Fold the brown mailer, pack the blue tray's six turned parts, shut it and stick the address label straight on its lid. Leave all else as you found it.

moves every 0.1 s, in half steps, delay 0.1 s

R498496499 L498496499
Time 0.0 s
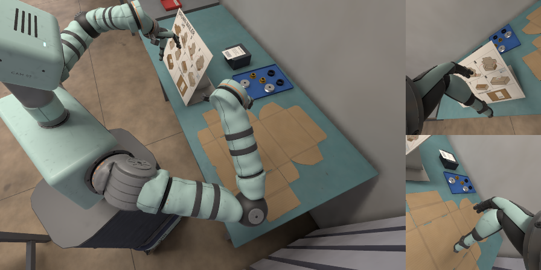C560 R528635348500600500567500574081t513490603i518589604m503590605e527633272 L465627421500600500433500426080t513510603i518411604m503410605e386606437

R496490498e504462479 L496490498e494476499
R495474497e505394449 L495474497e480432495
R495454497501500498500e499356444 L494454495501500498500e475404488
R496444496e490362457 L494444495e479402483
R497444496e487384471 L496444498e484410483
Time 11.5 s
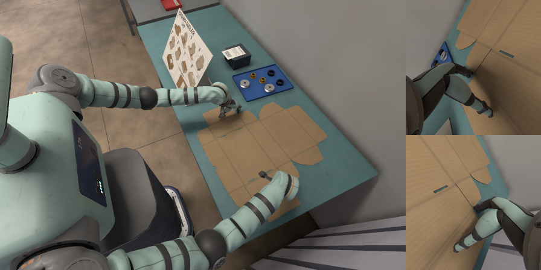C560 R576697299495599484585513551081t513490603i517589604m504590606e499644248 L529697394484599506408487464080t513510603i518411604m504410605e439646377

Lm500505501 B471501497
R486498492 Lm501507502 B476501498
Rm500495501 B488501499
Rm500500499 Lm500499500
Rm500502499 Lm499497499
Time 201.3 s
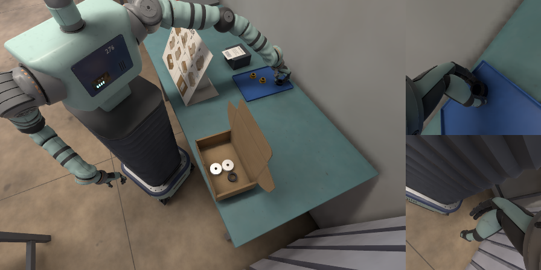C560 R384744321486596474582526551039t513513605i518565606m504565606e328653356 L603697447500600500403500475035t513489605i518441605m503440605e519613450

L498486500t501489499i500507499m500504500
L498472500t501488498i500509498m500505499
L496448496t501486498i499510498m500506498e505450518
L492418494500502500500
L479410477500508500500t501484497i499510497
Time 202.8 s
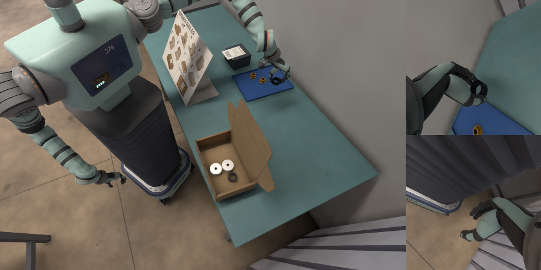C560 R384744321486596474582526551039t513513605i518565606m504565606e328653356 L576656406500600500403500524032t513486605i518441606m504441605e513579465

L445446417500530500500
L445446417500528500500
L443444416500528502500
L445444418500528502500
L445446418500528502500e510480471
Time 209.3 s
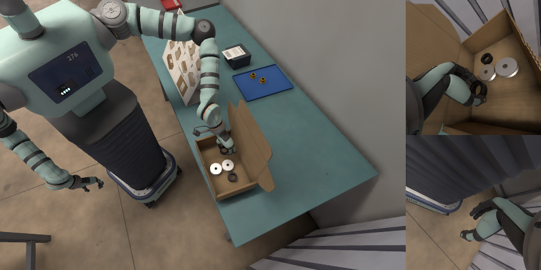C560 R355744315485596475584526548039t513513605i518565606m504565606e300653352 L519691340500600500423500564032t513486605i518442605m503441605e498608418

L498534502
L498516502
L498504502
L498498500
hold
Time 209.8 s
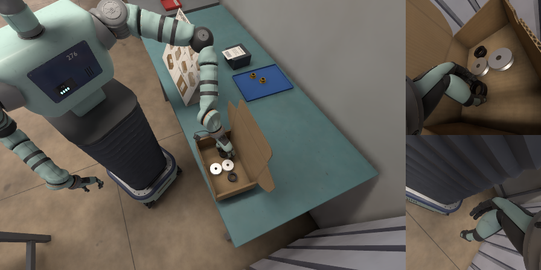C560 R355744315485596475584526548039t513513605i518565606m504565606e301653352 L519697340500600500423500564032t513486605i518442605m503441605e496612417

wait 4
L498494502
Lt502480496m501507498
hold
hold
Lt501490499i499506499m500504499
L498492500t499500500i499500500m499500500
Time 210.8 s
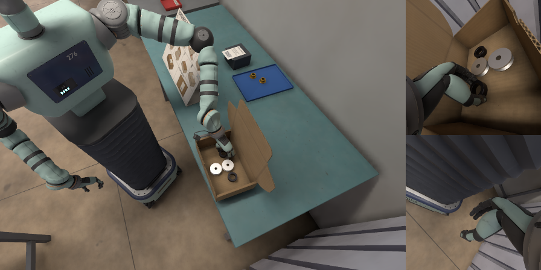C560 R355744315485596475584526548039t513513605i518565606m504565606e301653352 L519697340500600500423500564032t513486605i518441605m504441605e497612417

L498482500t500501500i500499500m499499500
L498470502t500501500i500498500m500498500
L498442502t500501500i501498500m500498500
L498416500t500502500i500497500m500497500
L498402500t500507500i500490500m500490500e510432514
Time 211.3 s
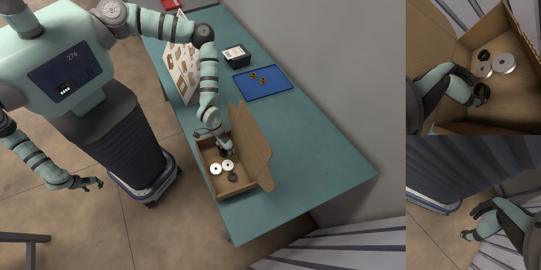C560 R355744315485596475584526548039t513513605i518565606m504565606e301653352 L519688340500600500423501564037t513489605i518439605m503439605e498604420

L496398502t500509500i500487500m500487500
L488400514502508500500t500506500
L477402525502520502500
L471404533500526502500
L467406537500528500500m500499500
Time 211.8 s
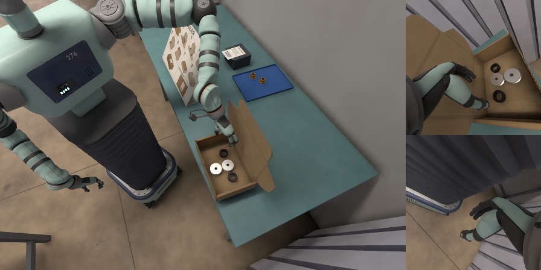C560 R355744315485596475584526548039t513513605i518565606m504565606e301653352 L516661343500600500430500571058t513496605i518426605m503426605e498586431

L463406539500528500500
L463408539502530502500
L465408537502530502500
L465408537500530502500
L463408537502530502500
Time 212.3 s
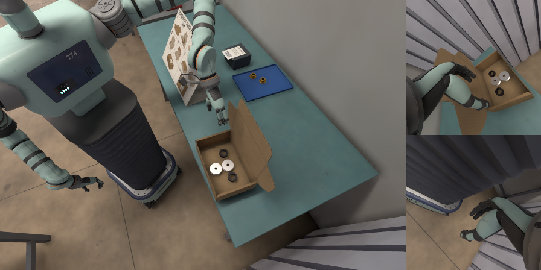C560 R355744315485596475584526548039t513513605i518565606m504565606e301653352 L506634355501600499454501589058t513497605i518425605m503425605e492572448

L465412535502528502500
L477444521500518502500
L492480508
hold
hold
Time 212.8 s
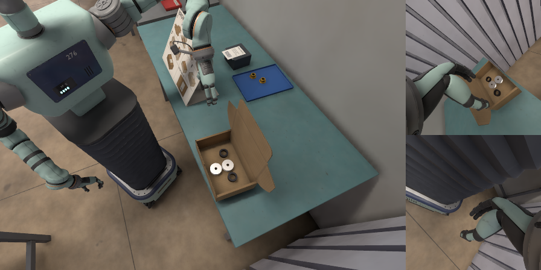C560 R355744315485596475584526548039t513513605i518565606m504565606e301653352 L501623360500600499466501594058t513497605i518425605m503425605e487568454

hold
hold
B501504499
B505514498
B509525497
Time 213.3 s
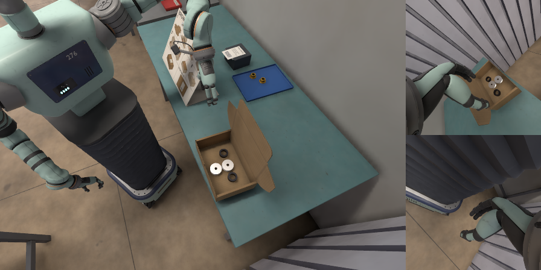C560 R357744316486596475584525548039t513513605i518565606m504565606e303653354 L502622360500600500466500594058t513497605i518425605m503425605e490568456

B510528496
B507520497
hold
hold
hold
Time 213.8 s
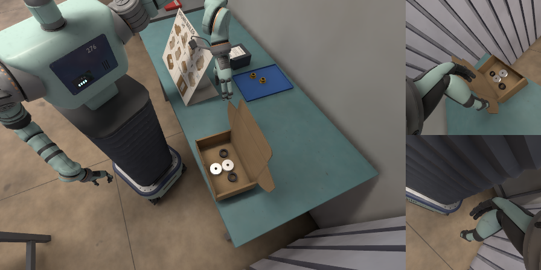C560 R366743322484595474584527547039t513513605i518565606m504565606e310653359 L513624366499600499467500594058t513497605i518425605m503425605e498568459

hold
hold
hold
hold
hold
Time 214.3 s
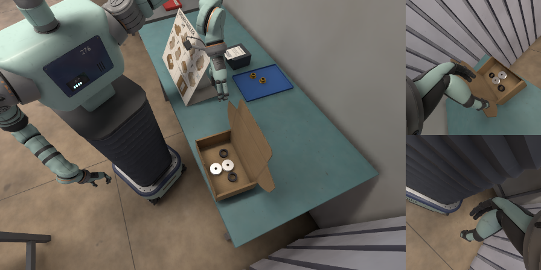C560 R365744322485595475584526547039t513513605i518565606m504565606e310653359 L511623365500600500467500594058t513497605i518425605m503425605e498568459

hold
L517516528500484500500
L545538561500468500500
L556546575500464500500
L556546575500464500500
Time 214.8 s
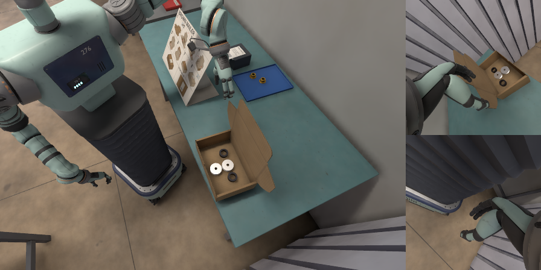C560 R364744322485596475584526547039t513513605i518565606m504565606e310653359 L519630375500600500450500587058t513497605i518425605m503425605e494570466

L554546573500462500500
L554546571502462498500
L554544569502462498500
L554544569500464498500
L554546571500464498500
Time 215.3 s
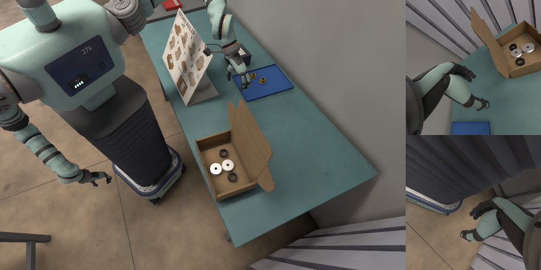C560 R364744322485596475584526547039t513513605i518565606m504565606e310653359 L533642393500600499425500566058t513497605i518425605m503425605e489573474

L554544571502462500500
L554544571502462500500
L554544569500464498500
L554544569500464498500
L554544569502462498500
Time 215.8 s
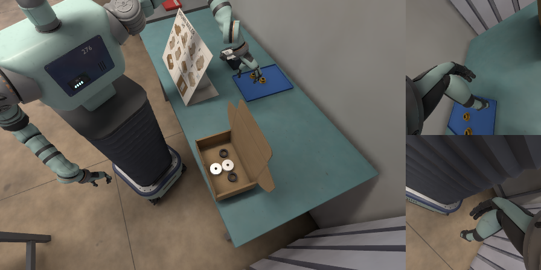C560 R364744322485596475584526547039t513513605i518565606m504565606e310653359 L548655413500600499407500537058t513497605i518425605m503425605e490576475

L554546569502462498500e516514484
L554544569500462500500
L556542569500464500500
L556544569502464498500
L554544569502462498500
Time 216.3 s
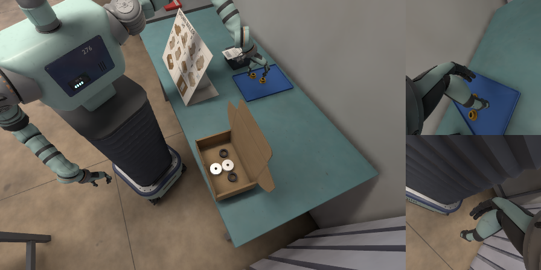C560 R364744322485596475584526547039t513513605i518565606m504565606e310653359 L564669433499600499400499502058t513497605i518425605m503425605e495581470

L554544569502462498500
L556544569502462498500
L553540563500466498500
L531524537500478498500
L510506510
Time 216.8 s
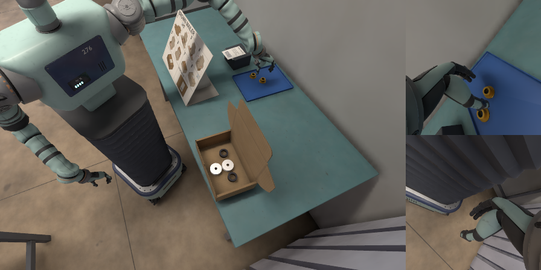C560 R364744322485596475584526547039t513513605i518565606m504565606e310653359 L578681452499600499405499470058t513497605i518425605m503425605e500592463

hold
hold
hold
L498496498
L500516500t500496500i500505500m500505500
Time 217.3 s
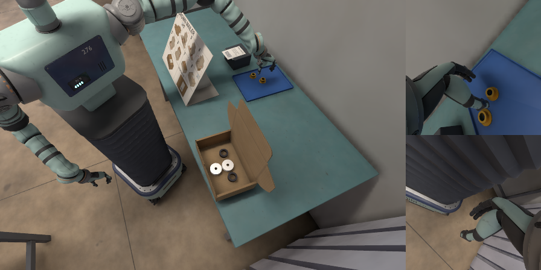C560 R364744322485596475584526547039t513513605i518565606m504565606e310653359 L579682452500600500405500468058t513497605i518425605m503425605e500593462

L504550502
L506564502m500505500
L502554500t500496500i500505500m500505500
L498536500i500505500m500505500
L498518500t500496500i500505500m500505500e504516484
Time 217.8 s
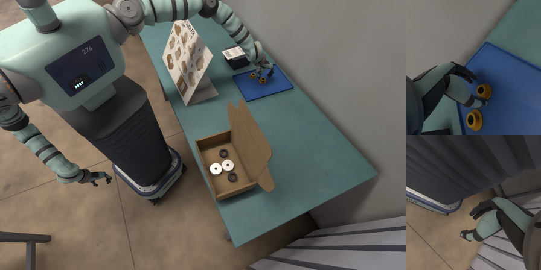C560 R364744322485596475584526547039t513513605i518565606m504565606e310653359 L580696452500600500405500468046t513492605i518433605m503433605e502604457

L498504500t500496500i500505500m500505500
Lt499496500i500505500m500505500
Lt499496500i500505500m500505500
Lt500496500i500506500m500505500
Lt500495500i500506500m500505500
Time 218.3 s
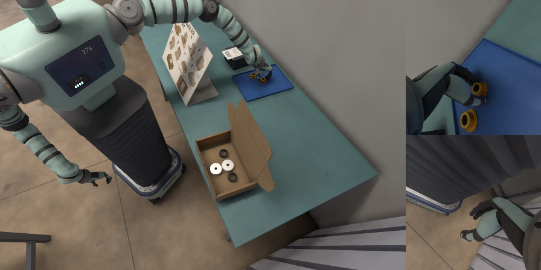C560 R364744322485596475584526547039t513513605i518565606m504565606e310653359 L580697452500600500405500468035t512487605i518439605m503439605e503604455

Lt500495500i500506500m500505500
L498496500t500495500i500506500m500505500
Lt500494500i500506500m500505500
Lt500494500i500506500m500505500
Lt500496499i500503499m500501499
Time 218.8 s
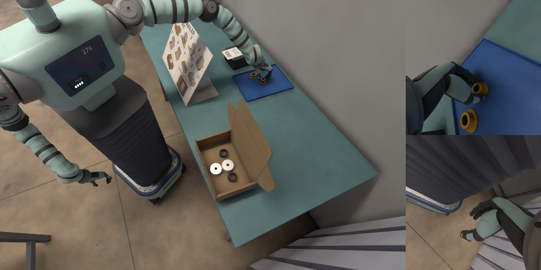C560 R364744322485596475584526547039t513513605i518565606m504565606e310653359 L580697453500600500405500468023t513482605i518447606m503445606e503604455

Lt501488497i499507497m500503498
L498490498t501481494i499511495m500505497
L498476500t502479494i499513495m501506498
L496448498i499515495m501506498
L494418494500502500500
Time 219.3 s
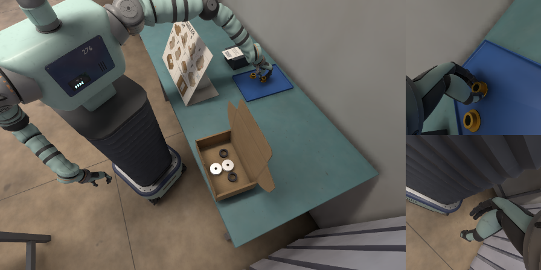C560 R364744322485596475584526547039t513513605i518565606m504565606e310653359 L580689452500600500405500468018t512479604i518447605m504448604e502600458

L481410478500512500500
L459426451500526500500m500504499
L444440433500534500500
L440446427500538502500
L440448425500538502500
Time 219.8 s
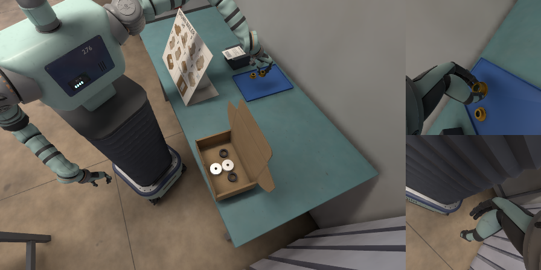C560 R364744322485596475584526547039t513513605i518565606m504565606e310653359 L570673439501600501400501491018t512479604i517447606m504449605e496584468

L440448425498538502500
L440448427498538502500
L440448425500538502500
L440448425500538502500
L440448425498538502500
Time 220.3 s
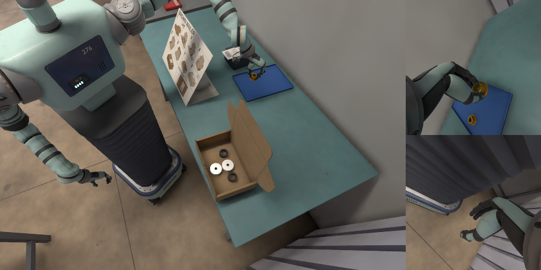C560 R364744322485596475584526547039t513513605i518565606m504565606e310653359 L554660419501600500403501526018t512479604i517447606m504449605e491577474

L440448425498540502500
L440446425500540502500
L440446425500538502500
L440448425500538500500
L440448425500538500500e506486486
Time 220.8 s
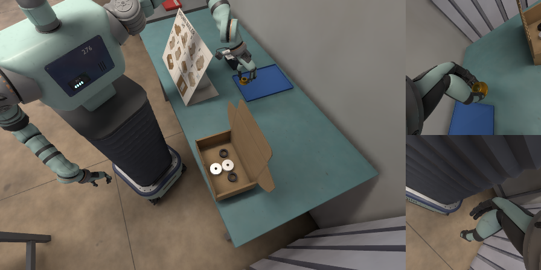C560 R364744322485596475584526547039t513513605i518565606m504565606e310653359 L538646399501600500419501558018t512479604i517447606m504449605e489573474

L440448425500538502500
L440446423498540502500
L440448425498540502500
L440448425500538502500
L440446425500538500500
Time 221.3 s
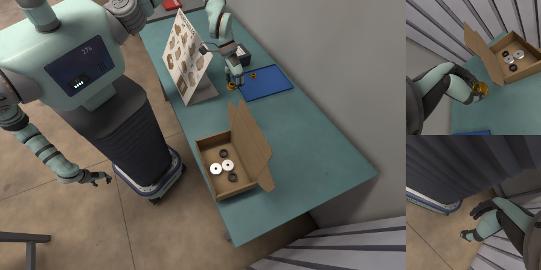C560 R364744322485596475584526547039t513513605i518565606m504565606e310653359 L522633379500600500444500583018t512479604i517447606m504449605e493571468

L442450425500536500500
L446460425500534502500
L462488423498524502500e531496437
L486530420498506500500
L500556418500494500500
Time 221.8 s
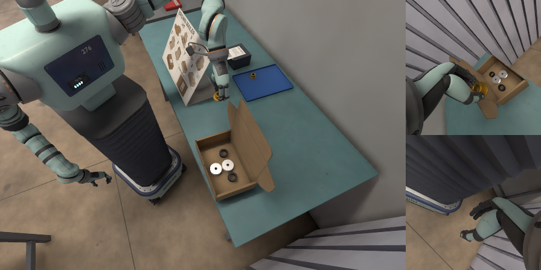C560 R364744322485596475584526547039t513513605i518565606m504565606e310653359 L511631356500600500465500594018t512479604i517447606m504449605e501570452

L504566416500492500500
L504568416498492498500
L504568418498492498500t504481494m500504498
L504568420498492498500
L504566420498490498500
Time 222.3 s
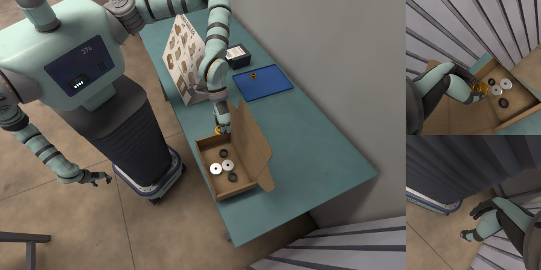C560 R364744322485596475584526547039t513513605i518565606m504565606e310653359 L513648335500600501459499591018t513479604i517447606m503449604e509581427

L504566418498490498500
L504566418498492498500
L506566418498492498500e482552410
L506566420498492498500e474552409
L503550438498494498500
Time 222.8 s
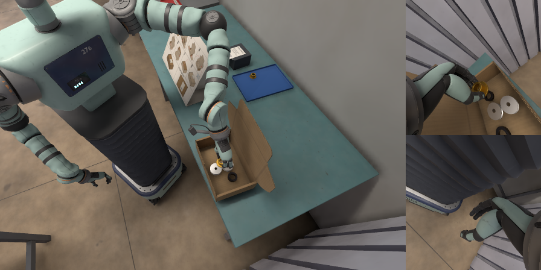C560 R364744321485596475584526547039t513513605i518565606m504565606e310653359 L514667312499600501452499588018t514479604i517447606m503449604e505596402

L501524472498496498500
Lt501481495m500503499
hold
hold
hold
